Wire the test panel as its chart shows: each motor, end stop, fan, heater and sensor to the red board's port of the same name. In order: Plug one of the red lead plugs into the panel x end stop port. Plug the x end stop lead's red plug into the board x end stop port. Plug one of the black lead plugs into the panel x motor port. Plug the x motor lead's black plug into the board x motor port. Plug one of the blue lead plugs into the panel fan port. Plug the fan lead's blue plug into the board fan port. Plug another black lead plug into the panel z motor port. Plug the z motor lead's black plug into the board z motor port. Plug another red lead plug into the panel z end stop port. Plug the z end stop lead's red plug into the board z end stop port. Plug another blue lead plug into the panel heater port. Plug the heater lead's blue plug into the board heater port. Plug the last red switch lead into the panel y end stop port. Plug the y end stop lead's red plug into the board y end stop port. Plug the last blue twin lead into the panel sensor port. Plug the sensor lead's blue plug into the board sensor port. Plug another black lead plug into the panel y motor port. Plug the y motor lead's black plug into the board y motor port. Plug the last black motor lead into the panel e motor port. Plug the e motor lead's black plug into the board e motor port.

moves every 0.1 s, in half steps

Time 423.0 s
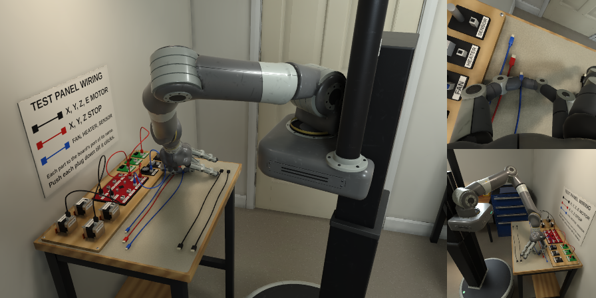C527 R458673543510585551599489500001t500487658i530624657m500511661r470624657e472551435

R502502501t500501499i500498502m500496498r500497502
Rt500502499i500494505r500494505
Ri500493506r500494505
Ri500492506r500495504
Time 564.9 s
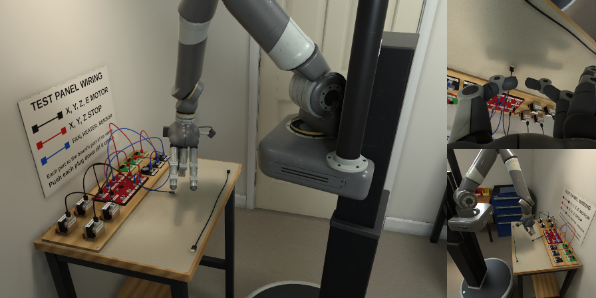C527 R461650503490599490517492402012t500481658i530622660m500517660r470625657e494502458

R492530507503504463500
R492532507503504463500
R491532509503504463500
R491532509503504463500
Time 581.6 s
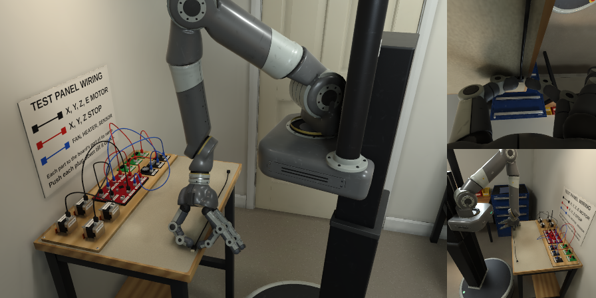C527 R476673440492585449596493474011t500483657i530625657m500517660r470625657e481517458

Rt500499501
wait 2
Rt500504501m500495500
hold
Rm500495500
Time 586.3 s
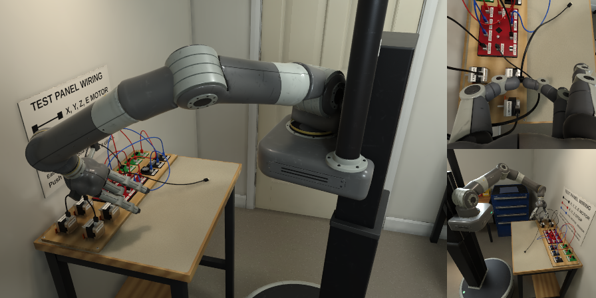C527 R412649468522582553595494471004t500484659i530608670m500512660r470596676e484548416

Rt500508495i500499501m500488493
R500500500t500507496i500498501m500490495
Ri500496502
Ri500498501
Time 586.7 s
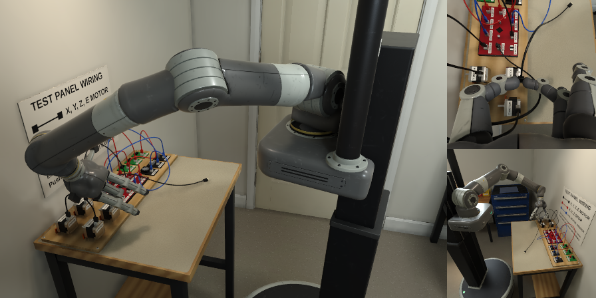C527 R412650467521582554595495471004t500484659i530605672m500512661r470594677e485549416

R499506511501498498500i500497502
R497518528504492497500i500496502
R498524530i500497501
R502522519502496501500
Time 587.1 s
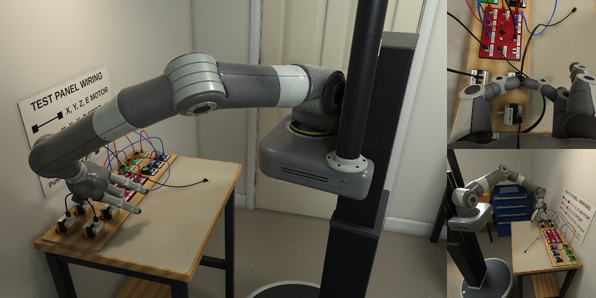C527 R411653472520580556596494474004t500484659i530601674m500512661r470594677e484551416

R503514508i500498501
R503508504i500496502
R501506503
R500506500
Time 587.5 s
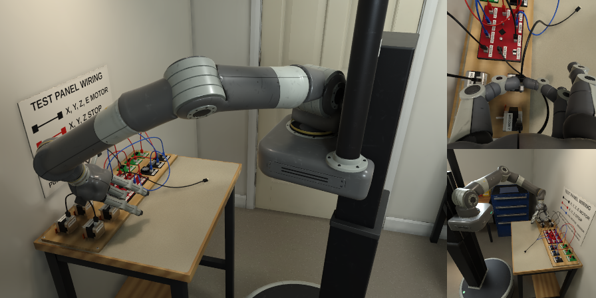C527 R412655473519580557597495475004t500484659i530598675m500512661r470594677e484552416

R501502498492502503500
R500500496478502509500t500508496i500498500m500488494r500501499
R499500493469502513500t500509495m500486492
R499498493465502516500t500510494i500498500m500484490
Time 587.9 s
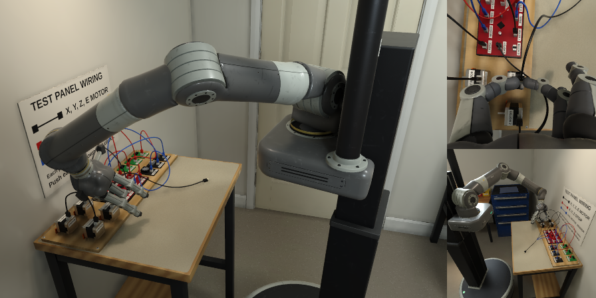C527 R412655472515588545597497474004t500485659i530595676m500513661r470594676e484545418

R499500493465502516500t500511493m500482489
R499500493466502514500t500512493m500481488
R501498494475502510500t500511493m500482489r500499501
Rt500512493m500481488
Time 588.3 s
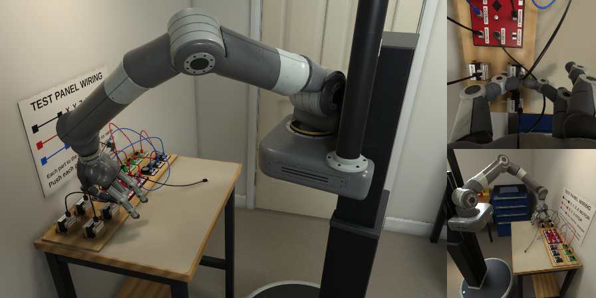C527 R411655471506597525596501473004t500485659i530594676m500513661r470595676e484532426

R499500497497500501500t500509495i500499501m500486492
Rt500510494i500500501m500484491
Rt500511494m500483490
Rt500509495i500499500m500486492
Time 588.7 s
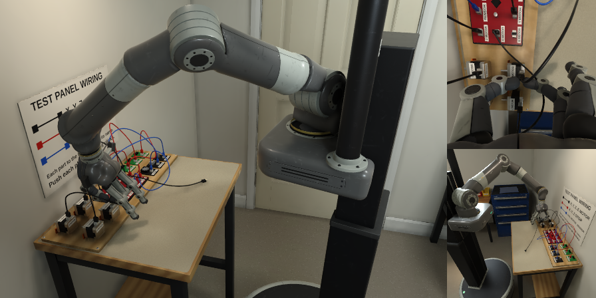C527 R411655470505597522596501473004t500485659i530594677m500513661r470594677e484531427

Rt500506496m500490494
hold
Ri500501500
Rt500508496i500502499m500487493r500501499
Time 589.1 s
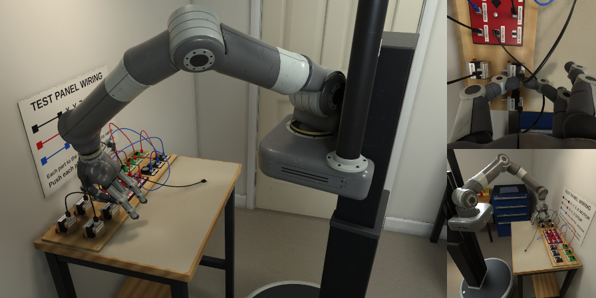C527 R411655470505597522596501473004t500485659i530593677m500513661r470594677e484531427

R502500501t500510494m500485491
R502502501i500501500
R502504501
R500506500m500484491
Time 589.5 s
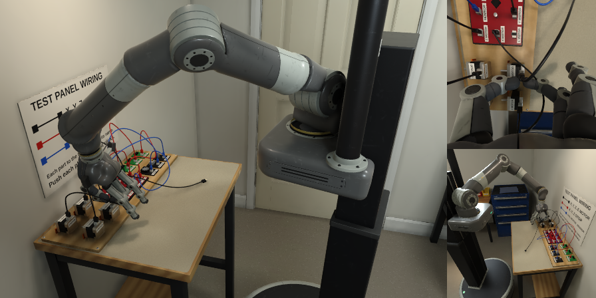C527 R411655470505597522596501473004t500485659i530595676m500513661r470595676e484531427

R500508500t500512493m500481489
R500510500t500514491m500478486
Rt500516490m500476484
Rt500517489m500473481
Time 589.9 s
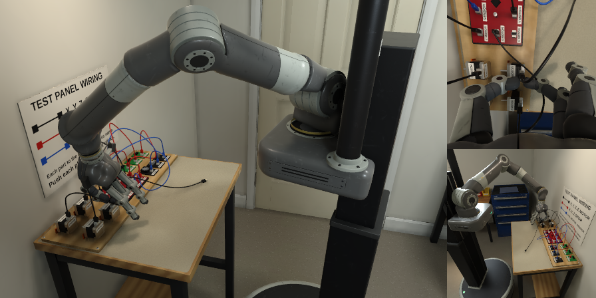C527 R411656470505597522596501473004t500485658i530595676m500513661r470595676e484532427

Rt500519488m500470479
Rt500519487
hold
R502512501
R502516501
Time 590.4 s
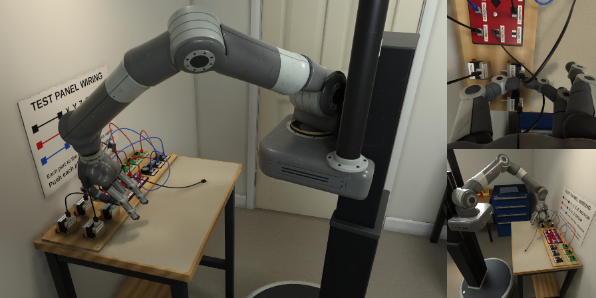C527 R411656470505597522596501473004t500485658i530595676m500513661r470595676e484532427

R502518501
R502520501
hold
hold
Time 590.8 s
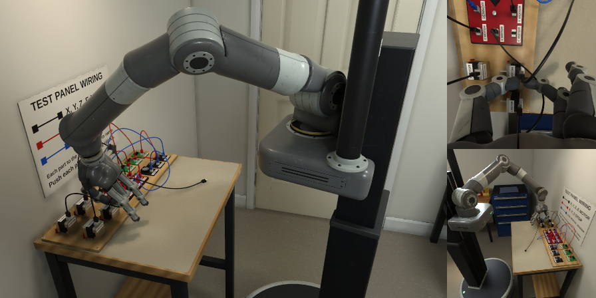C527 R412657470505597522596501473004t500485658i530595676m500513661r470595676e484533426

hold
R502504501
R499498502
R499496502
Rt500518488i500499500m500472480r500499501
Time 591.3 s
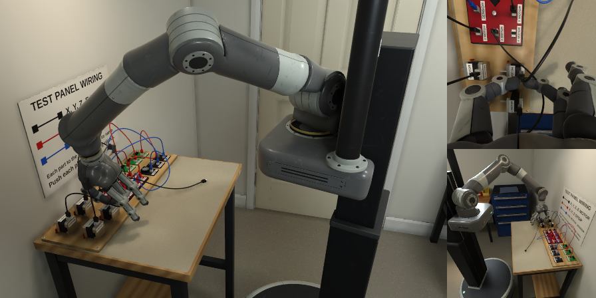C527 R412657470505597522596501473004t500485659i530595676m500513661r470595676e484532427

Rt500515490i500498501m500476484r500498501
Rt500517489i500499500m500473482r500499501
Rt500518488m500472481
R500500500t500513491i500508496m500479486r500508496
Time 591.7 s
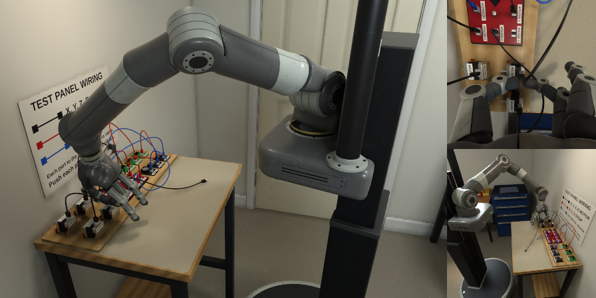C527 R412657470505597522596501473004t500485659i530593677m500513661r470594677e484532427

Rt500504496i500520489m500492494r500518490
Rt500497498i500523487m500502498r500528482
Rt500497499i500520487m500504499
R499496497t500496499i500514489m500504499r500514489
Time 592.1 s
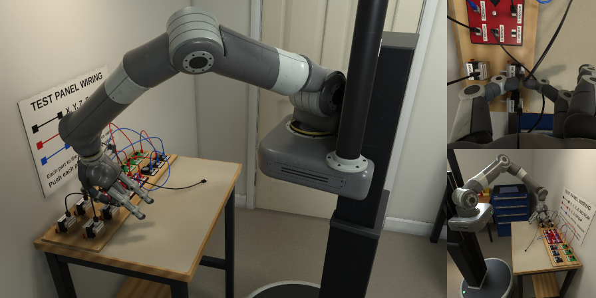C527 R411657470505597522596501473007t500484658i530617664m500514660r470619662e484532427

R499488493t500498500m500503500
R501474494m500501500
R505458496i500504496
R517438498499500497500e524454506
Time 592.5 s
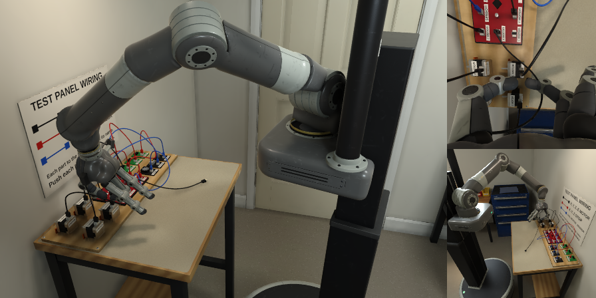C527 R412651469505597522596501473011t500482657i530622659m500516660r470625657e486529426

R530424499500502496500e533444506
R554434512505510496500i500504496
R576454523508520493500
R587466527509522491500
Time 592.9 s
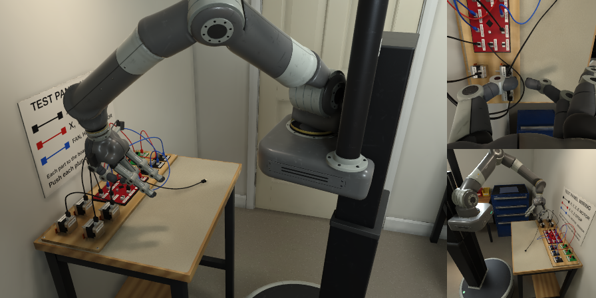C527 R423637471510597524594499466011t500481657i530622659m500516660r470625657e495518425

R587474531509522491500
R586488542510522489500
R583502552510522489500
R576516562508522488500
